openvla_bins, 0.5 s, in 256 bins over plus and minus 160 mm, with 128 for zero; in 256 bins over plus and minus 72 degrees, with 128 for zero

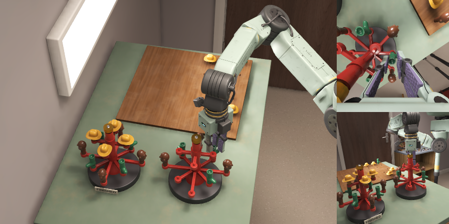R 132 100 1587, 2 70 72, 80 -44 40, 20. Base. Camera 1320, -2 -70 -71

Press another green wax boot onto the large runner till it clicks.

128 138 138 128 128 128 0 128 128 128
